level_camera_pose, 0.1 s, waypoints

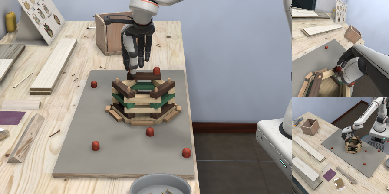R -55 593 1543, 0 100 0, -20 0 98, 32, tips 21 40 177, 30 93 179, 5 93 178, -18 94 173, -39 97 155. Base. Camera 736, 0 42 91, 100 1 0
R486648636500600500480500598032t500500500i500500500m500500500r500500500l500500500 B500500500

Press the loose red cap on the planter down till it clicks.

R486645635500600500480500598032i500501500 B500501500
